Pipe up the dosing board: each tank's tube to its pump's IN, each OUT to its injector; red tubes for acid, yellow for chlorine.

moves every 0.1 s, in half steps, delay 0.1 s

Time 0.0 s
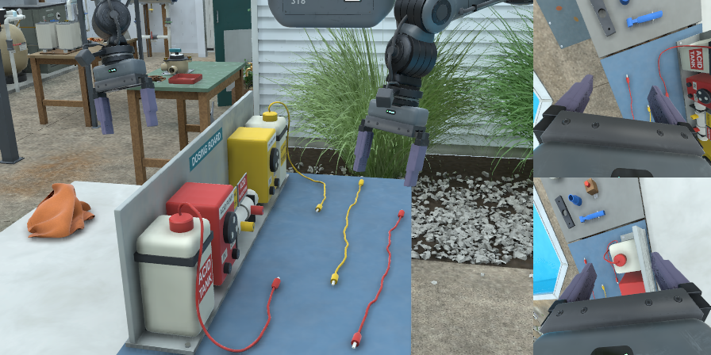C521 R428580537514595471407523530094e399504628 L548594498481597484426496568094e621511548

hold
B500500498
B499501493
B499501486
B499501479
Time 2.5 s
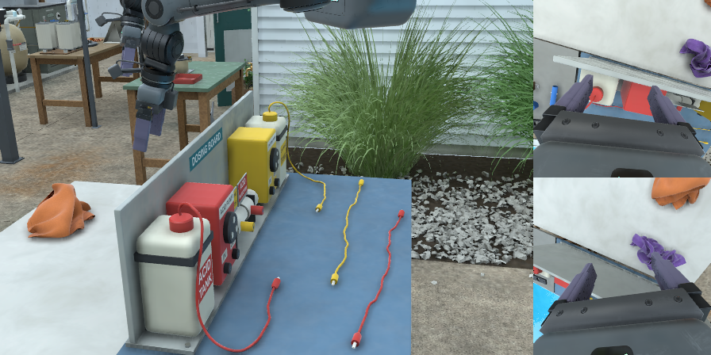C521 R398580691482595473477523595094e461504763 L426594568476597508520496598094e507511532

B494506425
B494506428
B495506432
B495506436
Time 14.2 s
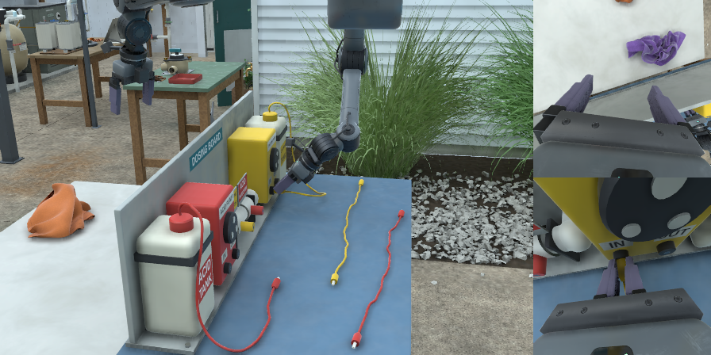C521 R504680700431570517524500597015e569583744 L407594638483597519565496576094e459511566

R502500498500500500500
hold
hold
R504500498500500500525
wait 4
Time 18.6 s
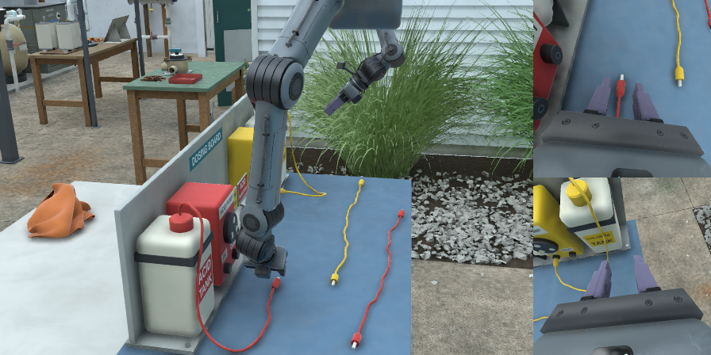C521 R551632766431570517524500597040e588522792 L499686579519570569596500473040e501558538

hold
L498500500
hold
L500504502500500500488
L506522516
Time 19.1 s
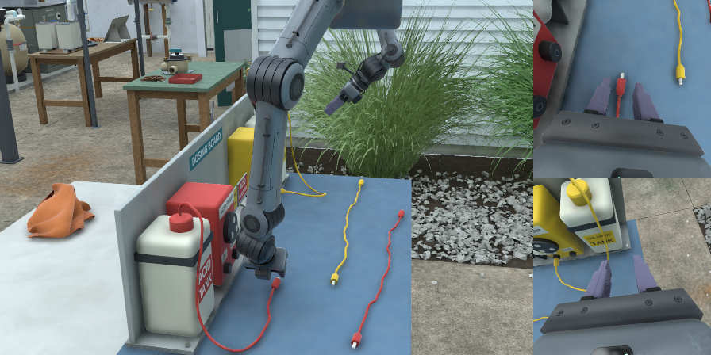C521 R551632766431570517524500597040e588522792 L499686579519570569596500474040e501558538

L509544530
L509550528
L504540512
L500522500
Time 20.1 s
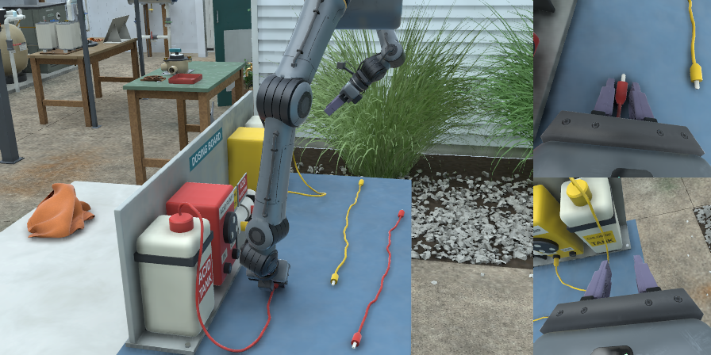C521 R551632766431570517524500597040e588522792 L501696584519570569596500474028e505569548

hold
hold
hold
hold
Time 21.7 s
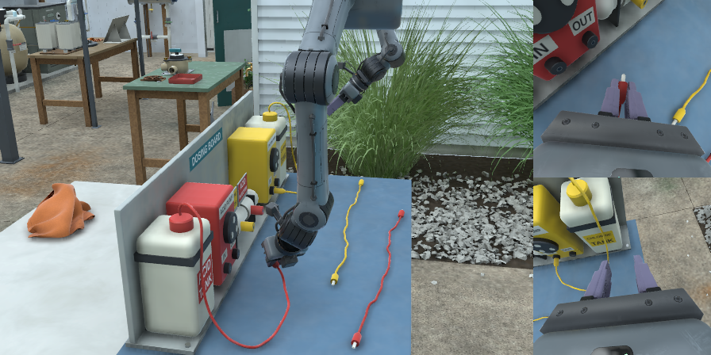C521 R551632766431570517524500597040e588522792 L498678579471570565591500542015e519553525

L490492488500466502500
L488496486500466502500
L486498488502464500500
L484498490500464500500
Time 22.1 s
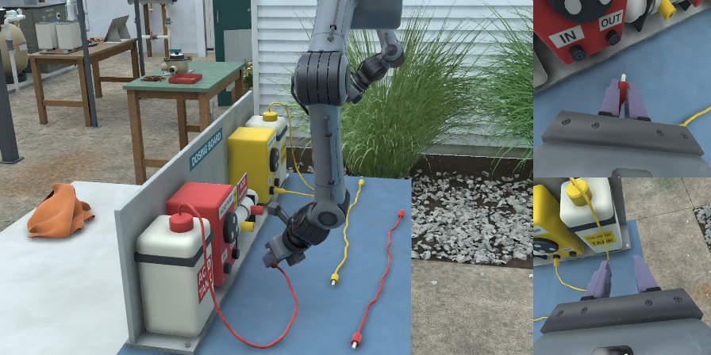C521 R551632766431570517524500597040e588522792 L495677576452570553574500567015e524554524

L484500490500464500500
L482504488500464500500
L480504490500464500500
L478504490500466500500
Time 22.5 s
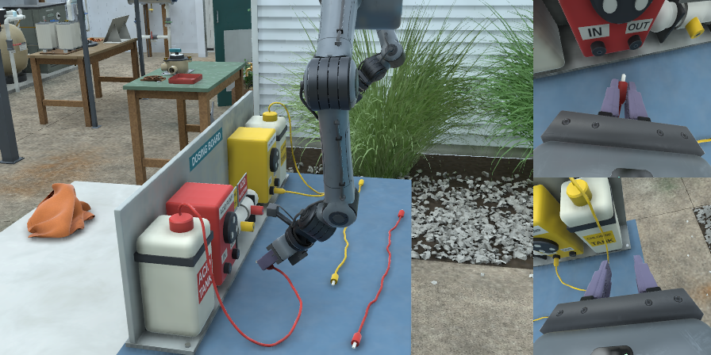C521 R551632766431570517524500597040e588522792 L492678573441570540556500583015e528557525

L478506492500466500500
L476506492498464500500
L474506496498464500500
L472504497500466500500
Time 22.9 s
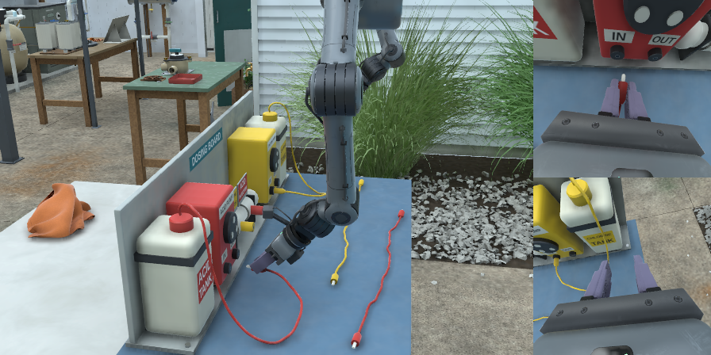C521 R551632766431570517524500597040e588522792 L486679572433570523532500595015e530561528

L472504499500480500500
L474504502
L484502502500498500500
hold
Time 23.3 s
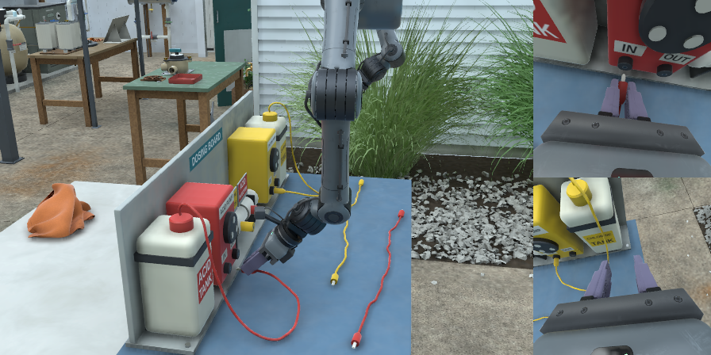C521 R551632766431570517524500597040e588522792 L481680572431570516523500597015e530563530

hold
hold
L490498502
L484498504500498500500
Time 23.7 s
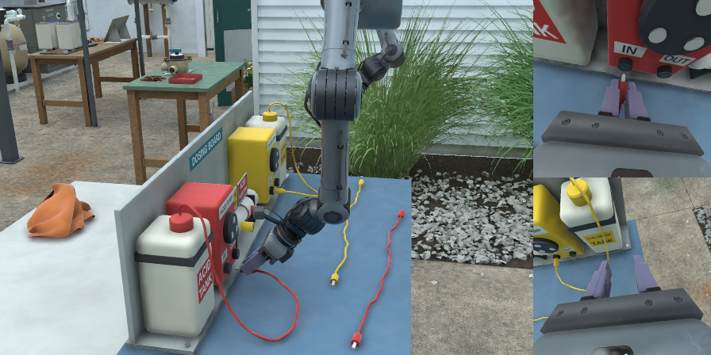C521 R551632766431570517524500597040e588522792 L480679572431570516522500597015e529563530

L482498504
L486500506
L484500504
L484500504
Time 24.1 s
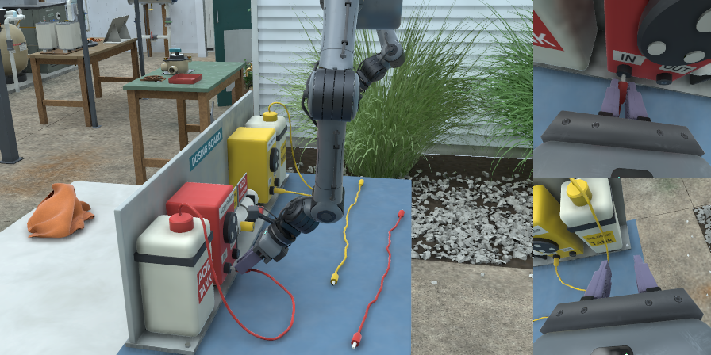C521 R552632766431570517524500597040e588522792 L478680573431571516522500598015e528563530

L486498504
L488496502
hold
hold
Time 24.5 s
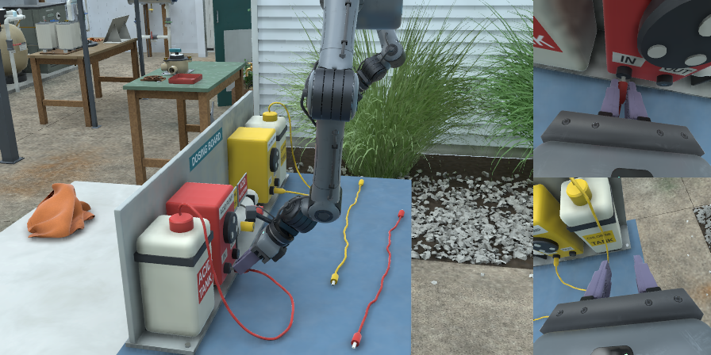C521 R552632766431570517524500597040e588522792 L477680573432571515522500598015e528562530

L472496505502500508500
L456494509502500510500
L446492513502498512500
L438490515504498514500
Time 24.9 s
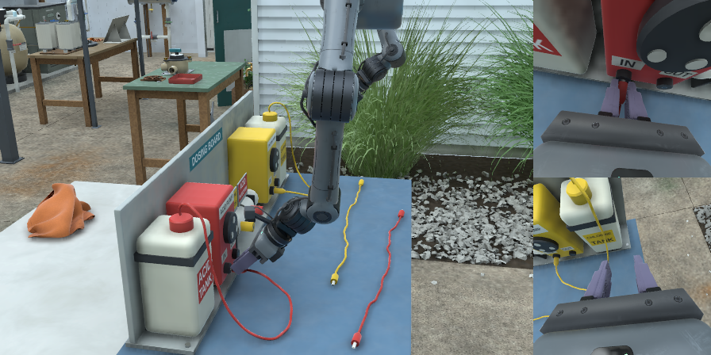C521 R552632765431570517524500597040e588522792 L476680573430570515522500598015e528564531

L436484515
L442480513
L464488507502500506500e488498504
L488496502502500502500
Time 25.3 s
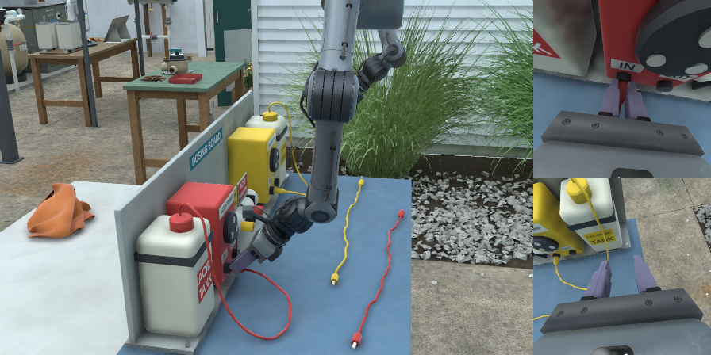C521 R552632766431570517524500597040e588522792 L475680574431571515522501598015e526563531

L498498500502500502500
L502498500
L502498500
hold
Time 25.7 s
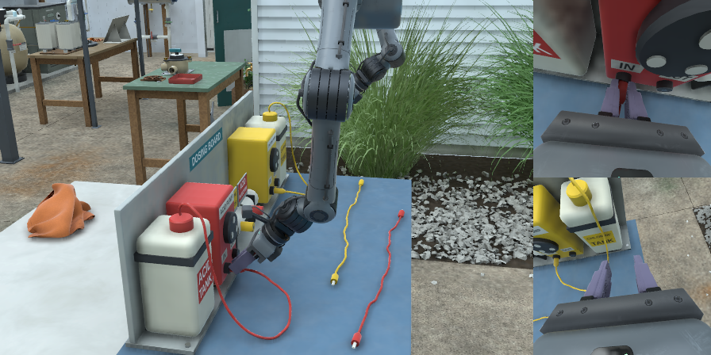C521 R551632766431570517524500597040e588522792 L475680574431570515522500598015e526563531

hold
L502498500500500500525
hold
hold
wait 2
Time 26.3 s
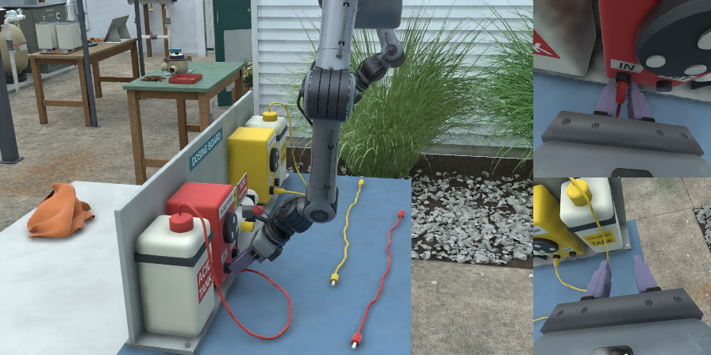C521 R551632766431570517524500597040e588522792 L475679574431570515522500598040e527563531

hold
L516490490500496500500
L546470475500488500500
L565464457500478500500
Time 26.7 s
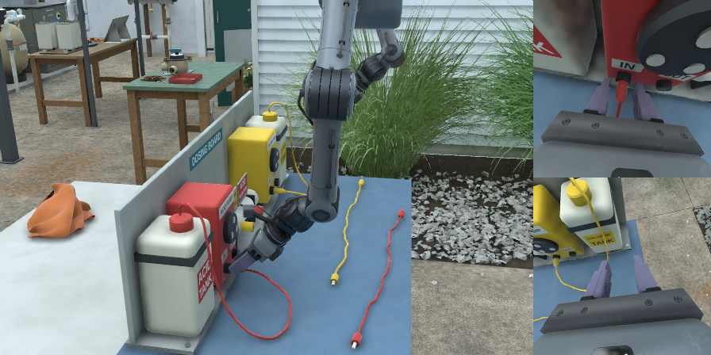C521 R551632766431570517524500597040e588522792 L478678572430570514519500598040e529561529

L563476445500470502500
L559492439500466502500
L559502435500462500500
L561508431500462500500
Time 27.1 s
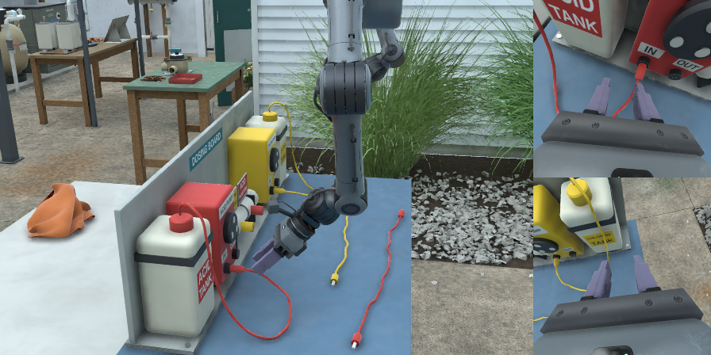C521 R551632766431570517524500597040e588522792 L492673560429570497496500600040e537559526

L561512431500462502500
L563516433500462502500
L565516435500464500500
L565512441498464500500
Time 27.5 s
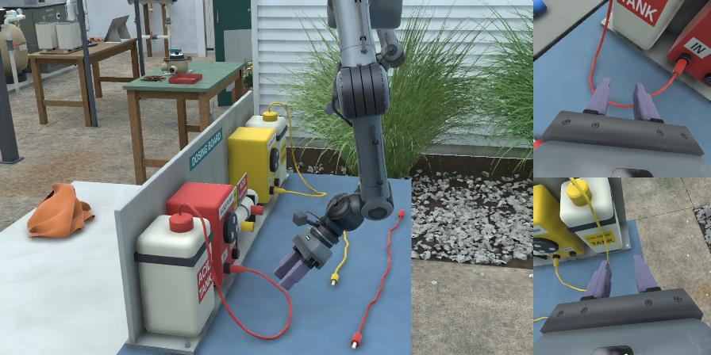C521 R551632766431570517524500597040e588522792 L506676545432570477468499595040e545562528

L567510445498462500500e528510513
L569508455500462500500
L567504461500464500500
L567504467498464500500
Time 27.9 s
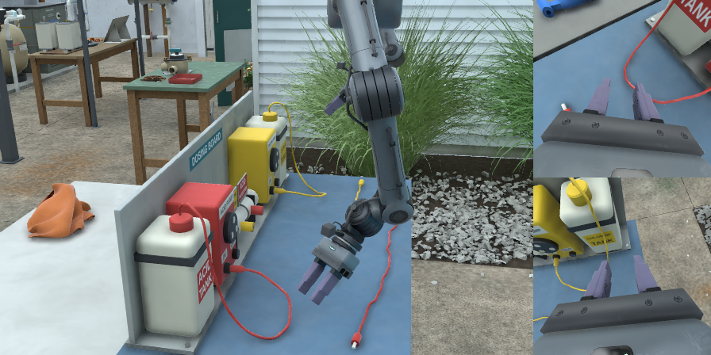C521 R551632766431570517524500597040e588522792 L521678534441570459443499582040e552563531

L563502473498462500500
L560502481500462500500
L558504485500464500500
L552508489498464500500
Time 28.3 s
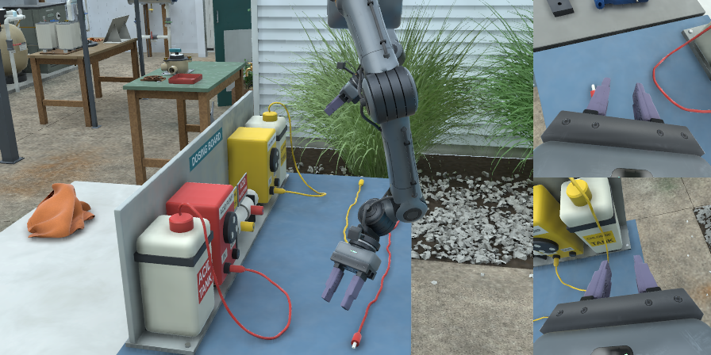C521 R551632766431570517524500597040e588522792 L535679528455569444422500562040e558564533

L542512493498462500500
L532522493500466500500
L520532492500474500500
L510530492500482500500
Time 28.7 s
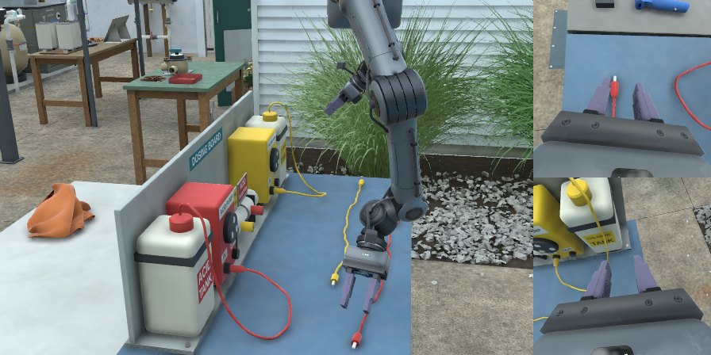C521 R551632766431570517524500597040e588522792 L544684526472569433408500538040e562567538

hold
L500502500
hold
hold
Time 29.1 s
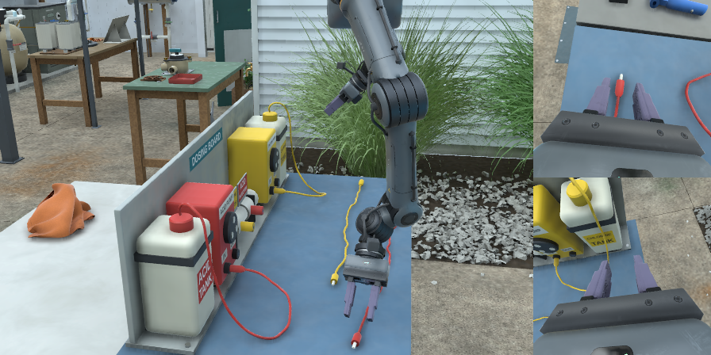C521 R551632766431570517524500597040e588522792 L544686525475569432406500535040e562568539

L494524484500500500488
L491548470
L490550478
L496540492
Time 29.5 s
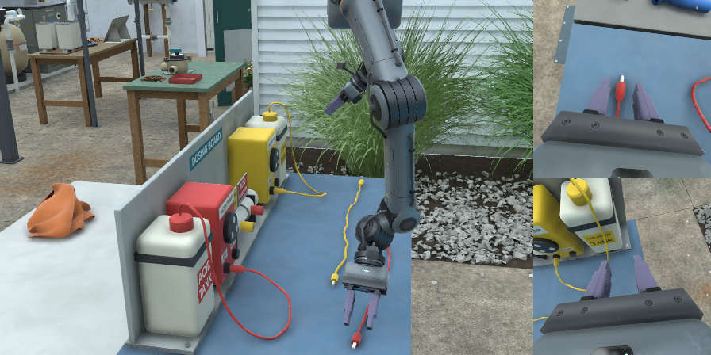C521 R551632766431570517524500597040e588522792 L543692521474569432406500535040e562572544

L500522498
hold
hold
L500500500500500500472
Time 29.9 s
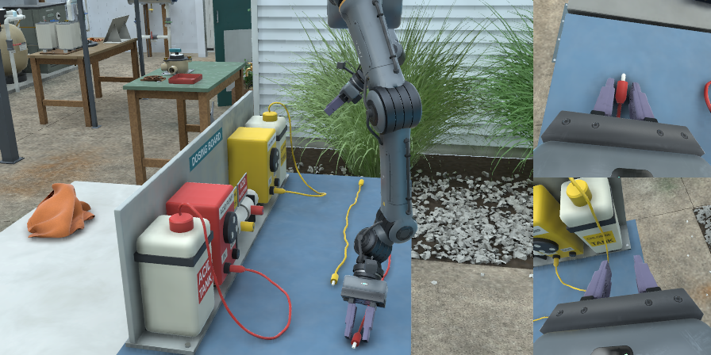C521 R551632766431570517524500597040e588522792 L542696521475569432406500535028e561574547

L500500500
hold
hold
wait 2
L492474508500510500500
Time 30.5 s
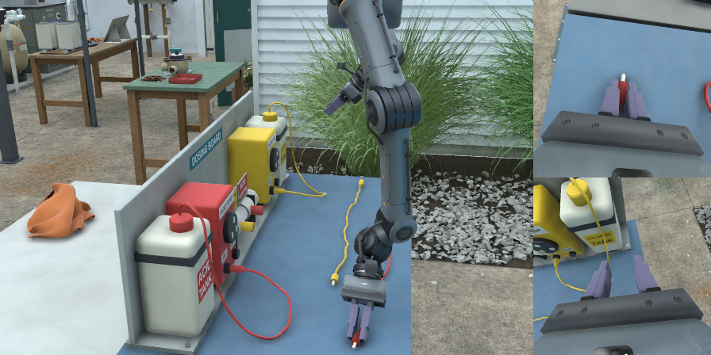C521 R551632766431570517524500597040e588522792 L542696521475569432406500535015e561574547

L484450516500522500500
L480448522500530500500
L473456533500534500500
L467464545500536500500
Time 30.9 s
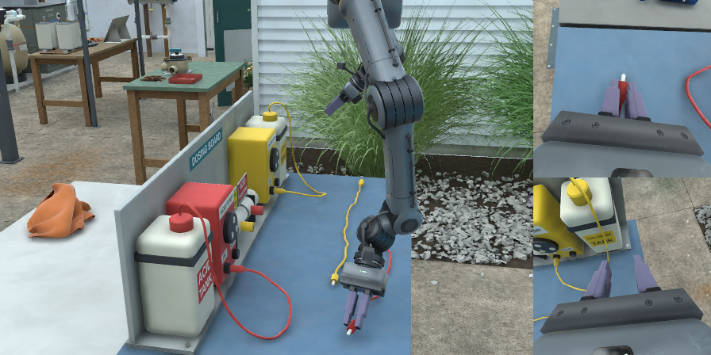C521 R551632766431570517524500597040e588522792 L539687525464569438414500550015e560568538

L461470551500536500500
L457474557500536502500
L455478561500536502500
L451484567500536500500e474508500
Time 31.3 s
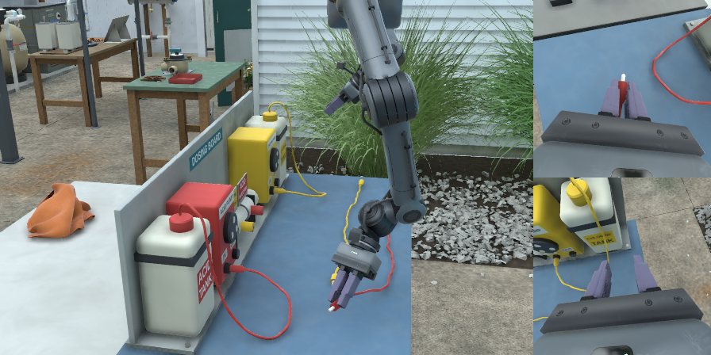C521 R551632766431570517524500597040e588522792 L530680537448569450431500572015e556567536

L449486569500536500500e470508501
L447488571500534500500
L447492573500534500500
L445496575500536502500
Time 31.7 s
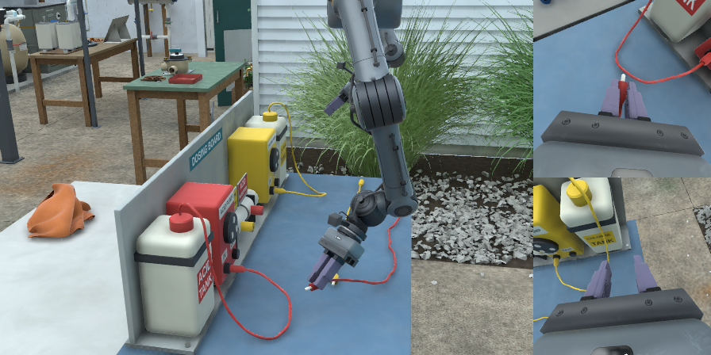C521 R552632766431570517524500597040e588522792 L519678552437569465452500588015e550569537

L445498575500536502500
L447500573500536500500
L447502571502536498500
L449502567502534500500
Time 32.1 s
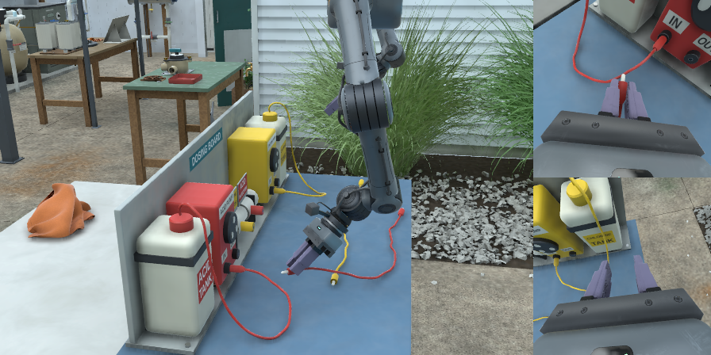C521 R551632766431570517524500597040e588522792 L506677569429569484478500598015e543570538

L449504563500534500500
L451506561500536500500
L453506553500536500500
L455506545500534498500
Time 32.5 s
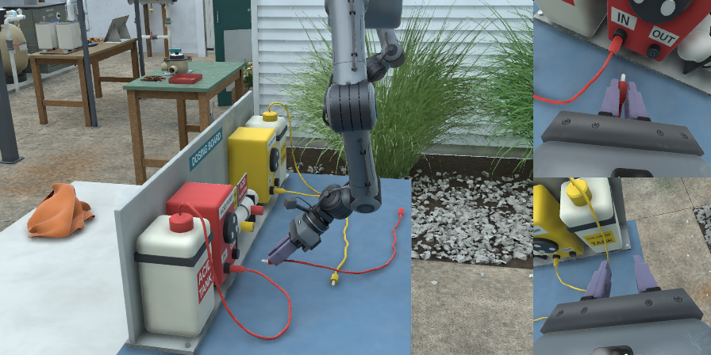C521 R551632766431570517524500597040e588522792 L494679584428569505508501600015e536570538

L457506539502532498500
L463504527502520500500
L474502516e478502504
L486502508
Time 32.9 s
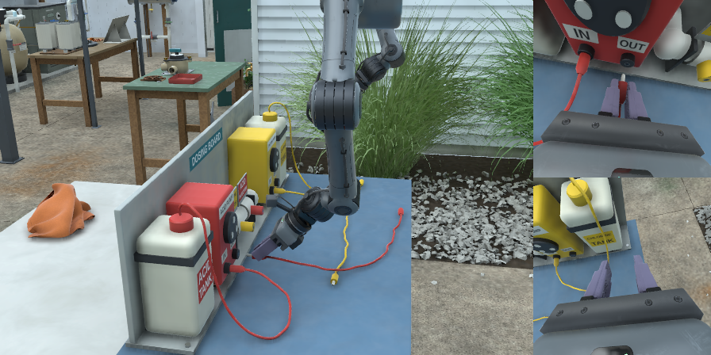C521 R551632766431570517524500597040e588522792 L487679590429569517523500597015e529570538

hold
hold
hold
hold
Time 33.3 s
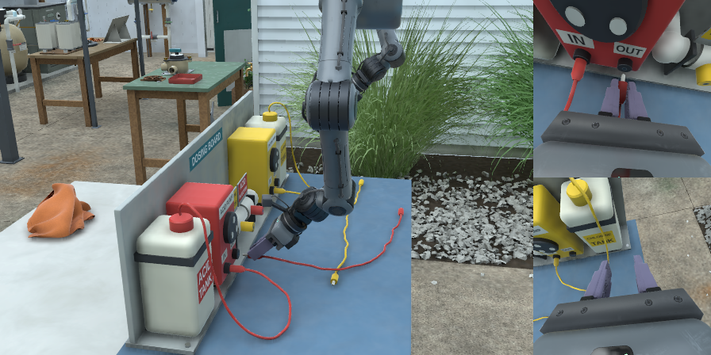C521 R551632766431570517524500597040e588522792 L485680591429569517523500597015e529570538

L492500502
L486498504
L482498506
L484500504
L486500504
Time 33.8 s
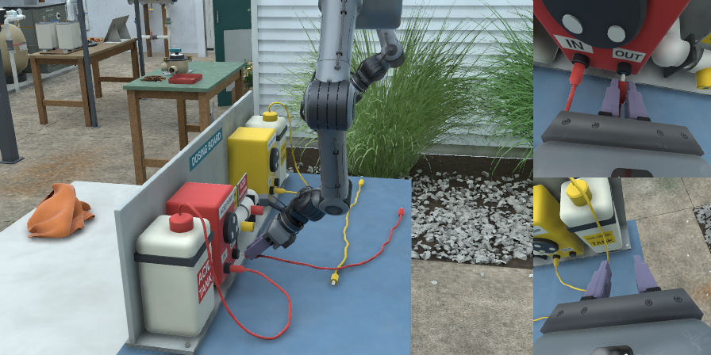C521 R551632766431570517524500597040e588522792 L482679591429569517523500597015e527570538

L486498504
L486498504
hold
hold
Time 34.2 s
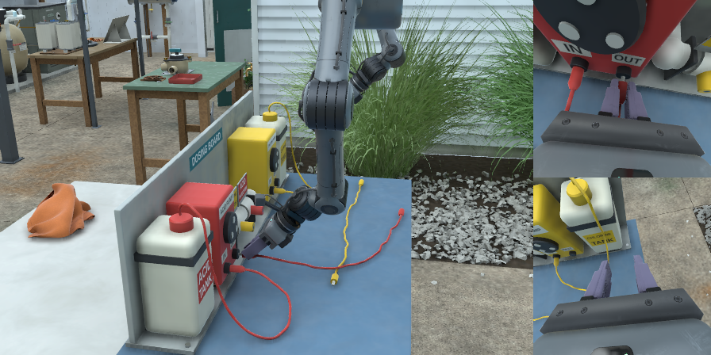C521 R552632766431570517524500597040e588522792 L482680592430570516523500597015e527569538

L472496505502500506500
L456496509502500510500
L444494513502500512500
L438490515504500514500
L436486515
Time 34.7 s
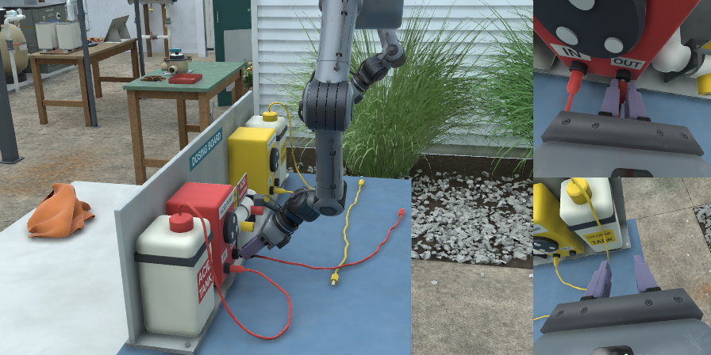C521 R553632765431571517524500597040e588522792 L480680592429568517524501597015e526570539

L440482515504498510500
L462488509502498504500
L488496504502500500500
L496500502502500502500
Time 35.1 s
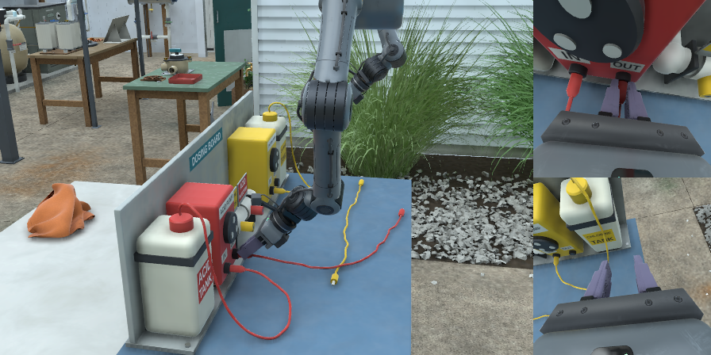C521 R552632766431570517524500597040e588522792 L479680592430570516523501597015e525569538

L502500500502500502500
hold
hold
hold
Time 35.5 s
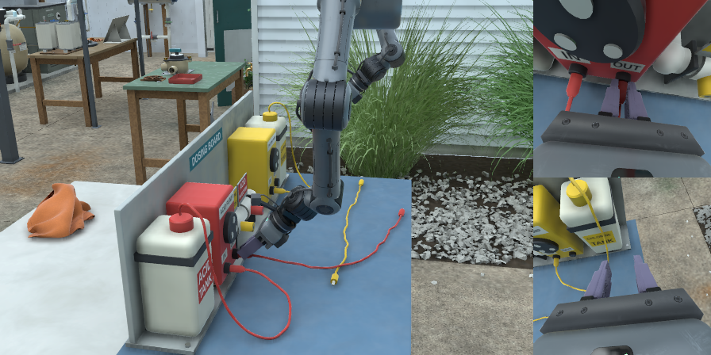C521 R551632766431570517524500597040e588522792 L479680592430569517523500597015e526570538

hold
L502500500500500500525
hold
hold
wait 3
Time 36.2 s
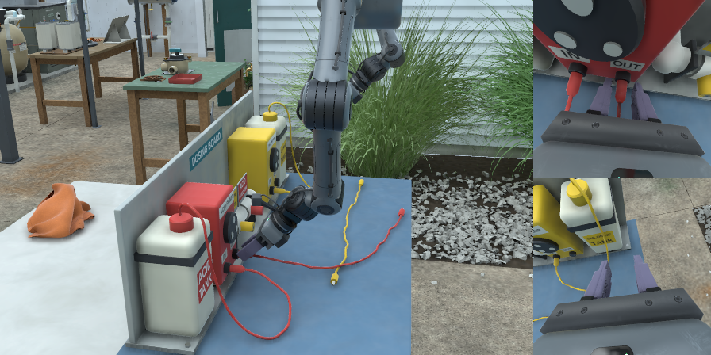C521 R551632766431570517524500597040e588522792 L479680592430569517523500597040e526570538

L504496498
L522478494
L544458489
L554448485
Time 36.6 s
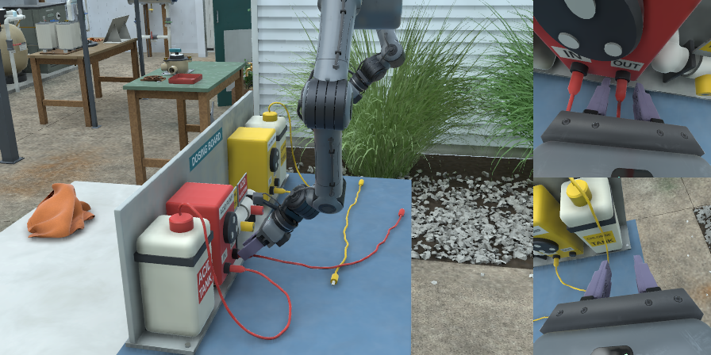C521 R551632766431570517524500597040e588522792 L483676591430569517523500597040e528567535

L552448487
L552448489
L548452489
L530470493
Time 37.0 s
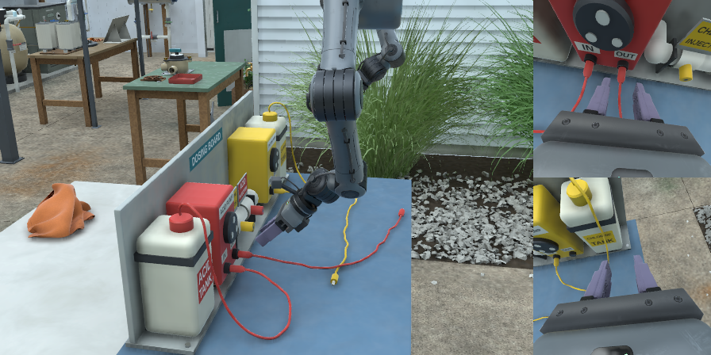C521 R551632766431570517524500597040e588522792 L496663588430570517523500597040e531561528

hold
hold
hold
hold
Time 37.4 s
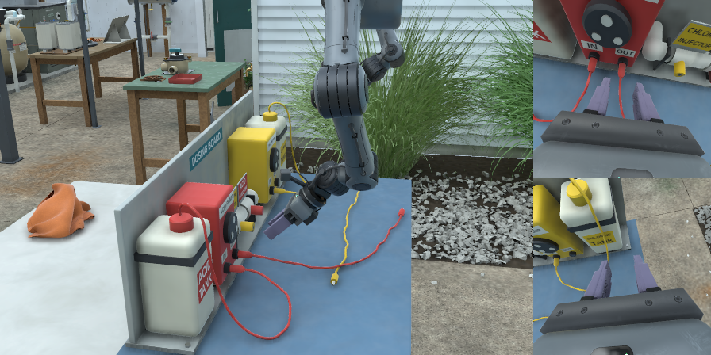C521 R551632766431570517524500597040e588522792 L497662588430569517523500597040e532560528

B500494500
B500484499
B499472498
B499461498
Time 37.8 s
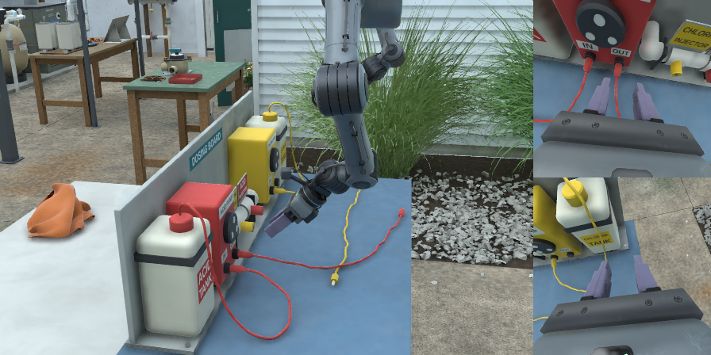C521 R553632772431570517524500597040e590522798 L498662594430569517524500597040e533560534

B499452498
B499445497
B499440497
B499437497
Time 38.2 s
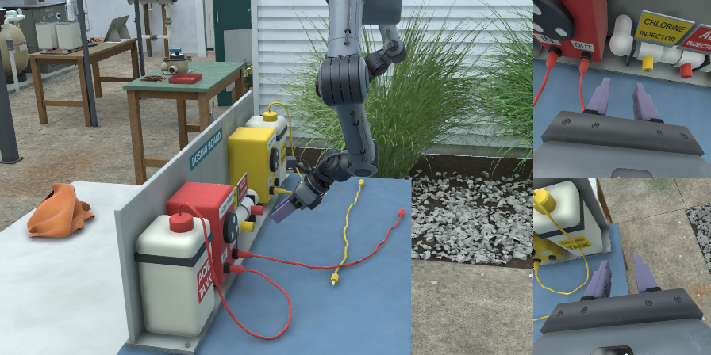C521 R559632795431570518525500597040e596522821 L503662618430569517524500597040e537560557

B499436497
B499437497
B499439497
B499444497
